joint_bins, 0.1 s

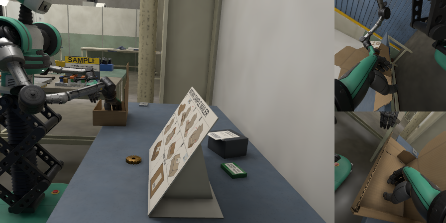R joints 36 29 -41 96 67 -75 -47, 450 -51 817, 1 -1 -100, 8 100 -1, 31, tips 16 23 125, 21 66 125, 4 72 125, -12 72 122, -27 74 109. L joints -33 45 19 127 98 -63 -91, 307 223 846, 32 -27 -91, -3 96 -29, 55, tips 15 -12 124, 21 -82 125, 4 -82 125, -13 -82 122, -27 -84 109. Torso joints 269. Base. Camera 660 -1420 1232, 6 96 -26, 100 -5 6

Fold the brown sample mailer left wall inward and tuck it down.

128 128 128 128 128 128 128 122 128 128 128 128 129 128 128 128 128 128 128 128 128 128 128 128 128 128 129 127 128 129 147 128 128 128 128 128 128 128 128 128 128 128 128 128 128 128 128 128 128 128
